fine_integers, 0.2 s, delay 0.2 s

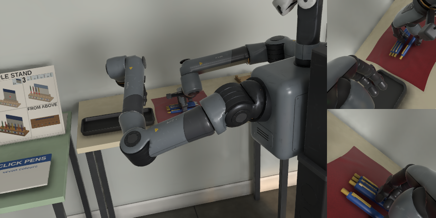R 598 155 822, 20 -4 -98, 95 -25 20, 32, tips 17 23 124, 26 71 125, 6 70 125, -13 40 62. L 548 362 918, -4 5 -100, -77 64 7, 47, tips 17 -15 124, 26 -78 125, 6 -78 125, -13 -40 66. Base. Camera -762 717 1622, 83 -29 -48, -38 -92 -11
59834,15460,82213,23589,18177,2005,3157,1705,2274,12377,2574,7138,12507,560,7024,12466,-1320,4025,6241,54798,36245,91834,13284,-28264,-1002,4670,1666,-1512,12356,2640,-7830,12490,560,-7833,12468,-1311,-4031,6648,0,0,0

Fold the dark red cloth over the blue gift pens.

57215,13009,85032,23359,19288,1384,4828,1707,1416,12341,2614,7910,12505,560,7896,12458,-1332,4104,6608,55663,30362,87068,15429,-27359,-292,4763,1673,-1435,12354,2658,-7867,12487,560,-7863,12462,-1310,-4028,6582,1,-1,-1
